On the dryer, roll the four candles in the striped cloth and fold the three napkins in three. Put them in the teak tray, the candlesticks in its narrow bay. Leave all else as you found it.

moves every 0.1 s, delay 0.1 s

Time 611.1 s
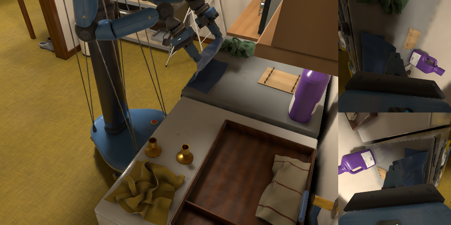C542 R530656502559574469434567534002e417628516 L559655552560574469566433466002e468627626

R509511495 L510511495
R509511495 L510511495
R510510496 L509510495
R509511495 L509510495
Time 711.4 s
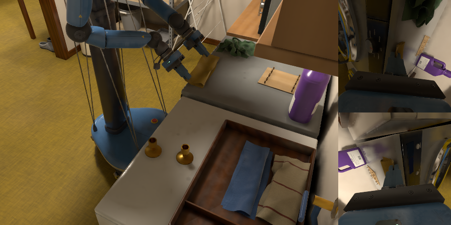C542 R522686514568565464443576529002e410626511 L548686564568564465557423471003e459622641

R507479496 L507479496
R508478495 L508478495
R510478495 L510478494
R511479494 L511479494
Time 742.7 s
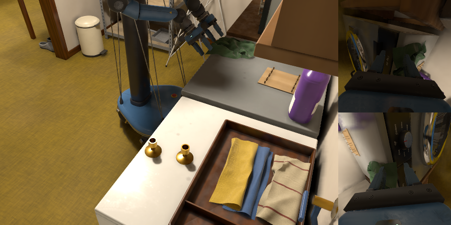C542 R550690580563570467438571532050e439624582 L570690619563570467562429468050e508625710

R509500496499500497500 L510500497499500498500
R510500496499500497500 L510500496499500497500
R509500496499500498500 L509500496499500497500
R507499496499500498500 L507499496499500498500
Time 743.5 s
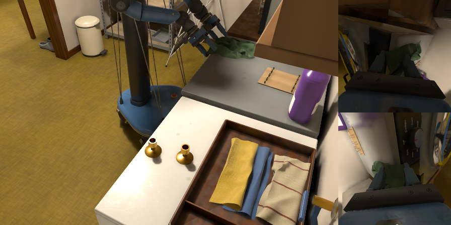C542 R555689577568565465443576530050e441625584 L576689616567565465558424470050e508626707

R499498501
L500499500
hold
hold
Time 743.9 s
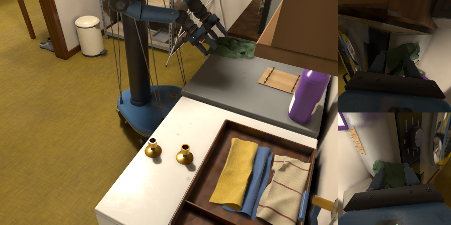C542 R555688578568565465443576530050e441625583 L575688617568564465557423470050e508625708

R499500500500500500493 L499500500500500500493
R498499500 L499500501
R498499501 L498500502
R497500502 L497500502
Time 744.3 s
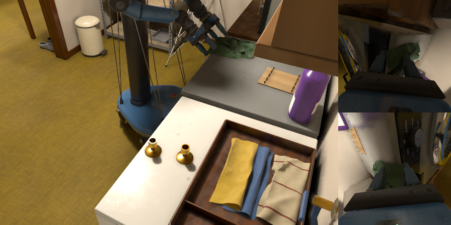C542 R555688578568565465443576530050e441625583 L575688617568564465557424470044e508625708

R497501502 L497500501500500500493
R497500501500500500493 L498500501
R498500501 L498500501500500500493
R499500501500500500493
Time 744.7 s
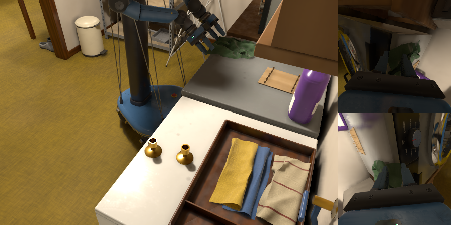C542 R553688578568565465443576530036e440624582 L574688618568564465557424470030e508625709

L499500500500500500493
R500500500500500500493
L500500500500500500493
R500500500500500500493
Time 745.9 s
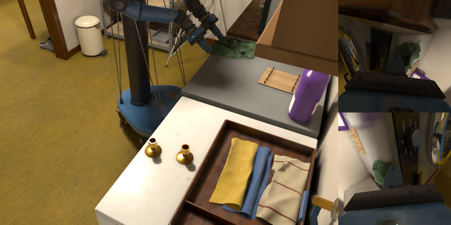C542 R553689578568564465443577530002e440624582 L574688618568564465557423470002e508625709

R500500500500500500504
R500499500 L500499500
R501494499500500501500 L501495499
R501489497 L501490499
R501484496500500501500 L502483498501500501500
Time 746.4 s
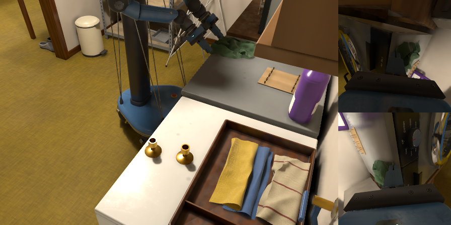C542 R553688578568564465443576530002e439624582 L574688617568564465557423470002e508625710

R502479495501500502500 L503479498501500502500
R503476493501500502500 L504476497501500502500
R503475492501500502500 L505475496501500502500
R503475491 L506475495
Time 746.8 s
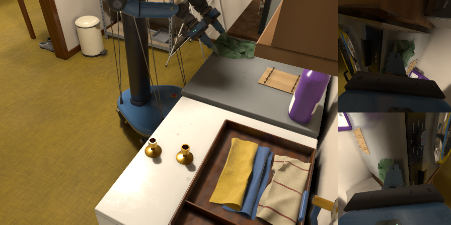C542 R554679576566567466441575530002e438624584 L575679616566566465559425469002e507625710

R504476490 L507476495501500501500
R504477490500500501500 L508476495
R505476489 L508476494500500501500
R505476488500500501500 L508476494500500501500
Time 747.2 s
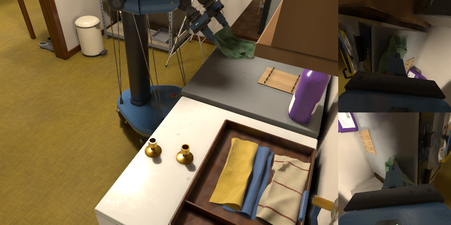C542 R556668572565568466440573531002e438624587 L578668614565568466560427468002e507626707

R506476488501500501500 L508476493501500501500
R506476488501501501500 L508477493
R506477488 L509477494501500501500
R506477489500500501500 L509477494
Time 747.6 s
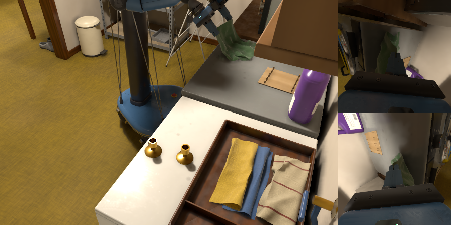C542 R558658567564569467439572532002e441625590 L581658611564569466561428468002e508627702

R507477489 L509477493500500501500
R507477489500500501500 L509477493
R507476490 L508476493
R507476490 L508476494
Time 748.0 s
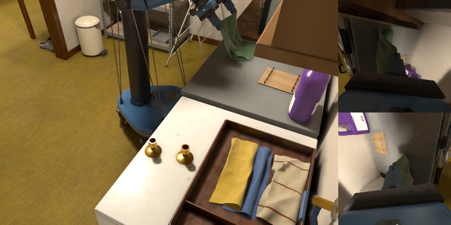C542 R561648562563570467438571532002e447627591 L585648608563570467562429467002e511628695

R507477490 L509476494
R507477490 L509477494
R507476490 L509477493501499500500
R508476490 L509477493
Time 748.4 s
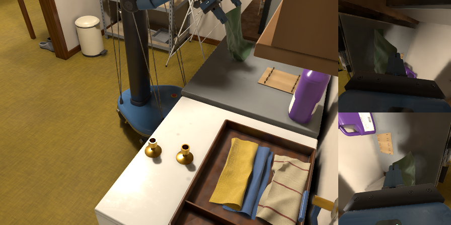C542 R564637557563570467437571532002e455628591 L589637606563570467562429467002e515629688

R508477490 L510476493
R508477491 L510476494
R508477491 L509477494
R508478492 L509479494
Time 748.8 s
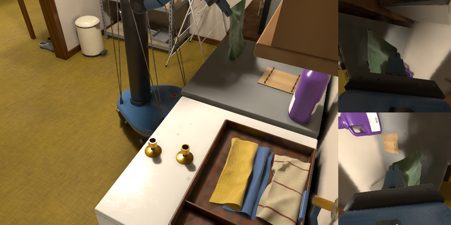C542 R567627553563570467437571532002e465629589 L593627603563571468562429467002e521629679

R507481493 L508482495
R505487495 L505487496
R503491497 L503491497
hold
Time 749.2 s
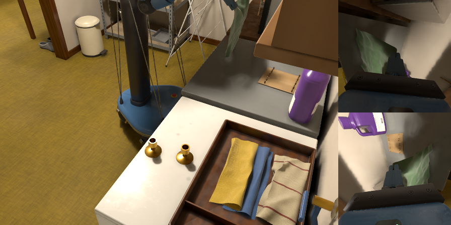C542 R571619550563570467437571532002e474629587 L597619600563571468563429467002e525628672

hold
L500499501
R500500500
hold
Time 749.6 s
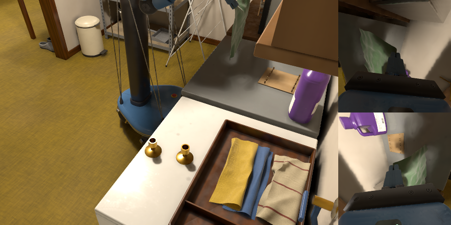C542 R571618550563570467437571532002e475629586 L597618600563570468562429467002e526628671

hold
hold
hold
hold
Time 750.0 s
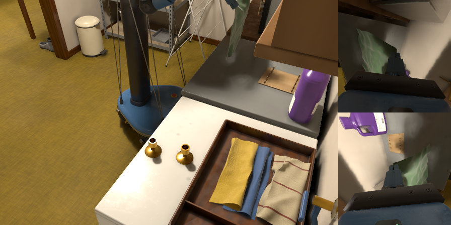C542 R571618550563570467437571532002e475629586 L597618600563570468562429467002e526627671

hold
hold
hold
hold
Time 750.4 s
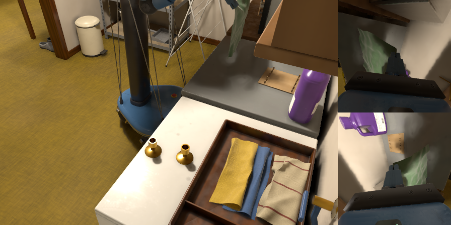C542 R571618550563570467438571532002e475629586 L597618600563570468562429467002e526627671

hold
R499500499 L500501500
R499502499 L500502500
R498503498 L499503501
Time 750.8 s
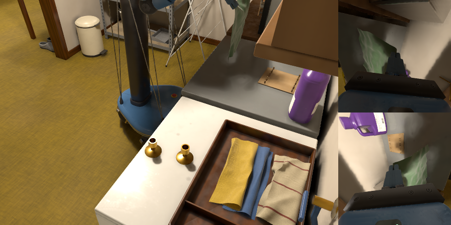C542 R571618549563570467437571532002e475629586 L597618600563570468562429467002e526628671

R498504497 L499504501
R497505497 L500505501
R497505497 L500505501
R497505497 L499505501
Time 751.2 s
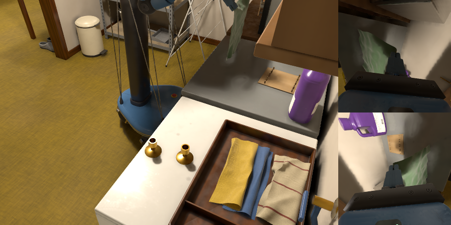C542 R570620548563570467437571532002e473629587 L597620600563570468562429467002e525628672

R498504497 L499504501
R498502498 L500503501
R499501498
hold
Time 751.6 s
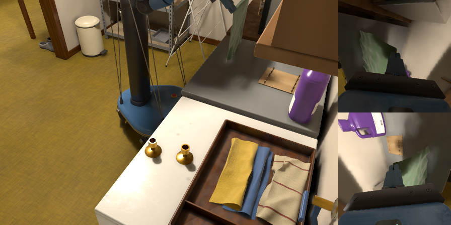C542 R569622547563570467437571532002e472629587 L597622601563571468562429467002e524628673

L500500500
hold
R499500500 L500500501500500500500
hold
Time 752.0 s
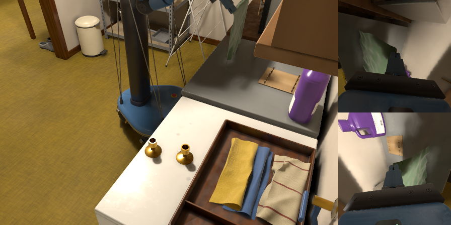C542 R569622547563570467437571532002e472629587 L597622601563570467562429467002e524628673

hold
hold
R499503500 L499503501
R497507501 L498507501
R494510503 L494510503
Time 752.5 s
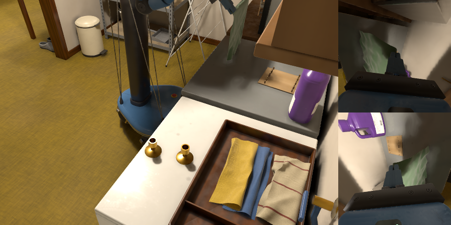C542 R569623547563570467438571532002e471629588 L597623601563570467562429467002e524628674

R490510505 L490510506
R487510506 L487510507
R485510507501500501500 L486511508500500501500
R486511507 L486511508
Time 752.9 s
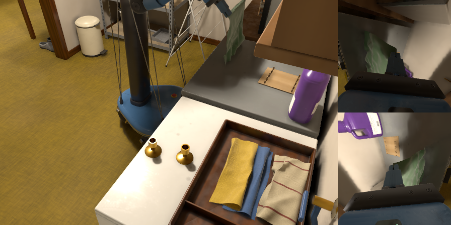C542 R564628549563570467437571532002e464629590 L592628603563571467563429467002e520629679

R487513507 L487512507501500501500
R487513506500500501500 L487513506
R487513506 L488513507
R487513506500500501500 L488513507500500501500
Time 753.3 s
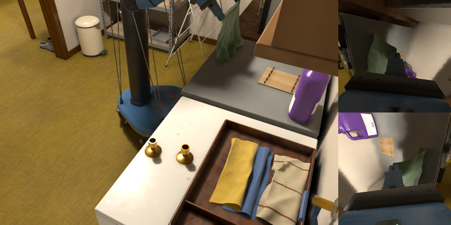C542 R559633552562571468436570533002e455628593 L587633606562572468563430467002e516629686

R487513506 L487513507
R487513506501501501500 L487513507501500501500
R487513507501501502500 L488513507501500501500
R488513506 L488514507501500501500
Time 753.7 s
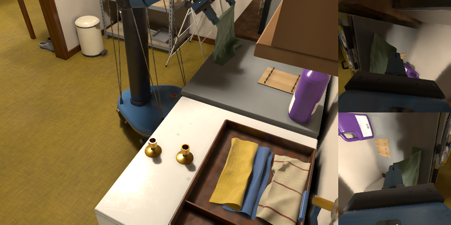C542 R553639555561573468436569534002e447626595 L581639609561572468564431466002e513629693

R488513506500500501500 L488514506501500501500
R489512505 L489512505
R490511504501500501500 L491510505501500501500
R493508503 L493507504
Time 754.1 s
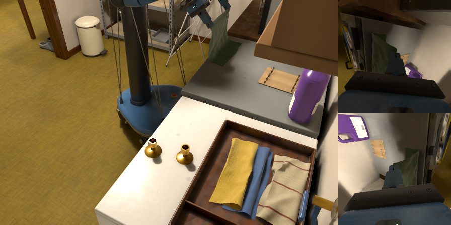C542 R548645558560573469435568534002e439624596 L576645612560573468565432466002e511628699

R495505502500500501500 L496505503500500501500
R498502501
L500501501
hold
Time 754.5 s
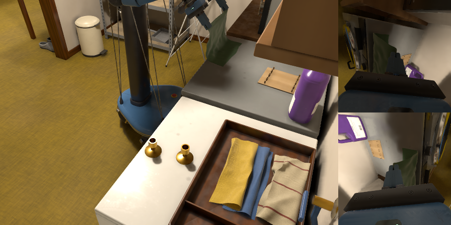C542 R546647559559574469434567534002e436623597 L574647613559574468566433466002e510627701

hold
hold
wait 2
R501498500 L503497499
R502496500 L506495498
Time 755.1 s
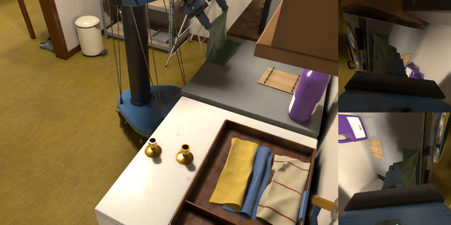C542 R546647559559574469434567534002e437623597 L574647613559574468566433466002e510627701

R505496499 L510495496
R508497497 L514496494
R510499496 L515498494
R511502495 L515502493
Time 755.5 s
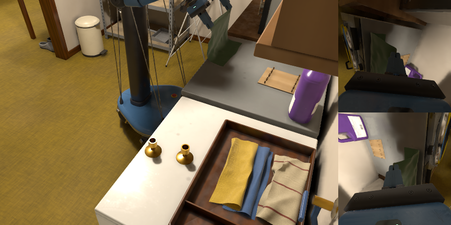C542 R549645558559574469434567534002e439624596 L579645610559574468566433466002e511628697

R511507494 L513507494
R511511494 L512511494
R512514494 L512514494
R511515493 L511515494
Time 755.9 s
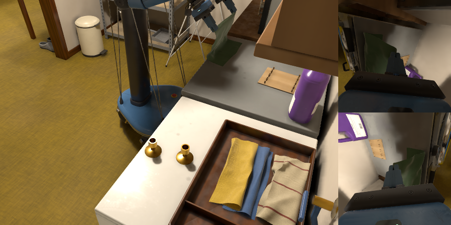C542 R554649556559574469434567534002e444626595 L585648608559574469566433465002e512629693

R511515493 L511515495
R511515494 L511515495501499501500
R511514494501500502500 L511514494
R511513494 L512513494501500502500
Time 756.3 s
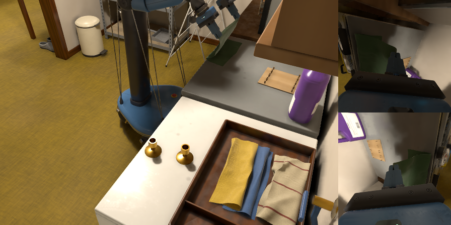C542 R559656553559575469434567534002e449627594 L590655605559575469566434465002e514629690

R511513494501500502500 L512513495501500503500
R511513494501500503500 L511513495501500502500
R511513494501500503500 L511513495502500502500
R511514494501500502500 L511513494502500502500
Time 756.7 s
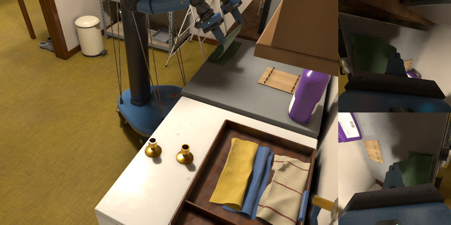C542 R564662550556577471431563535002e455628593 L595661602556577470568436464002e517629685

R511513494501500502500 L511513494501500502500
R510513495501500503500 L511513495501500502500
R509512495501501502500 L509512496501500502500
R508510495501501502500 L508510496501500502500
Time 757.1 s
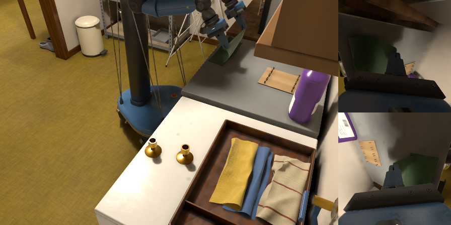C542 R569668548554580472429560536002e462629591 L600667600554580472570439463002e520629680

R506507497 L506507498
R504504498 L504504499
R501502499 L501502499
L500500500
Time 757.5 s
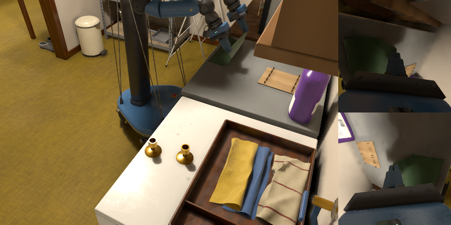C542 R572671546552581472428559537002e465629589 L602670599552580472571441463002e522629678

hold
hold
R498501501 L498501501
R496503503500500499500 L497503503500500499500
